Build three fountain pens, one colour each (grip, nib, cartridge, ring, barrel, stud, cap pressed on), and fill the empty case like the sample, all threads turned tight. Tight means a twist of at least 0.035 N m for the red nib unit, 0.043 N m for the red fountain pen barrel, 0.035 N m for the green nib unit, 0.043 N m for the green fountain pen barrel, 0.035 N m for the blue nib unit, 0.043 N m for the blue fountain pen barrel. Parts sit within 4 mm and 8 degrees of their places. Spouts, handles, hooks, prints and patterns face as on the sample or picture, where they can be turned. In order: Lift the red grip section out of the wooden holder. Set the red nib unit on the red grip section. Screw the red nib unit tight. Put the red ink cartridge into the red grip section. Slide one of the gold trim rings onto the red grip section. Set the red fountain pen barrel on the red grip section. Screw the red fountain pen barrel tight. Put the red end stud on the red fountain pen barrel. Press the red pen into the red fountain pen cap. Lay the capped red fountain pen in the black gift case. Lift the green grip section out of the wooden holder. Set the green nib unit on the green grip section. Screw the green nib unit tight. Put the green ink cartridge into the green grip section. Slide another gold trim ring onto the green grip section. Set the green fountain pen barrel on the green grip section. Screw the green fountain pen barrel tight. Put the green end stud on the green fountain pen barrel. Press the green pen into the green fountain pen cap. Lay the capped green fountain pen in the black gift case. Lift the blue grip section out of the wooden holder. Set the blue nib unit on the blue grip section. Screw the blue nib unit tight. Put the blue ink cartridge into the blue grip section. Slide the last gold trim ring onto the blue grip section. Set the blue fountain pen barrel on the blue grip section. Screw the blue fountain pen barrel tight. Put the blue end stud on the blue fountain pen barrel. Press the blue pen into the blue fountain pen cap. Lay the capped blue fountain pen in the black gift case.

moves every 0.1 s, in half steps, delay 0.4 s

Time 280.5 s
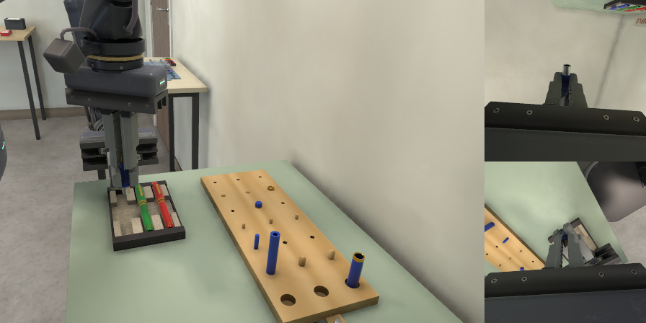C525 R459556357500600500403500524008e419440321 L461559353535500406594500535010e427482413

hold
R498500499500500500507
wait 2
R497498501
hold
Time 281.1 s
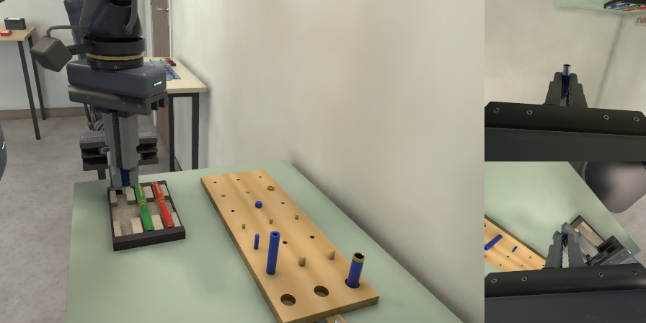C525 R459555357500600500406500534008e418440322 L461559354535500406594500535010e427482413

hold
R497498501500472500500
R497498501500426500500
R498498499501394498500
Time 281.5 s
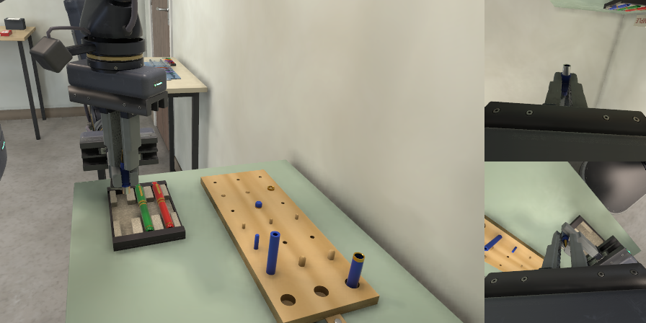C525 R459556357500600500406500535015e418440322 L461559354535500406594500535010e427482413

R498500499501384498500
R497500501500384500500
R497498501500382500500
R497498501500384500500
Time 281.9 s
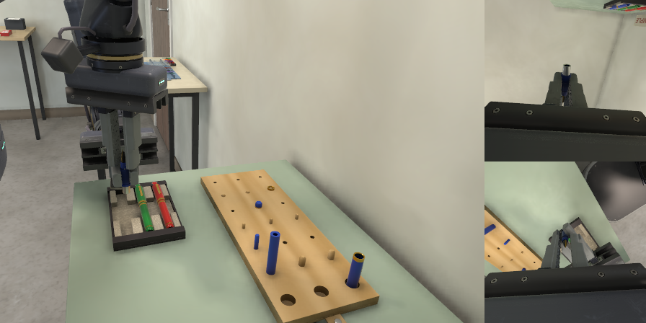C525 R459555357500600500400500509015e419441321 L461559354535500406594500535010e427482413

R497498501500382500500
R499498502500382500500
R497500501500382500500
R498500499498384499500e513510482
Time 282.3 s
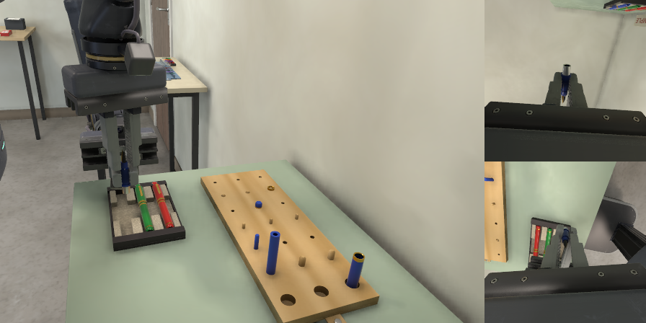C525 R460556357500600500430500429015e420442317 L461559354535500406594500535010e427482413

R497498501498382499500
R497498501500384500500
R497498501500384500500
R497498501500384500500
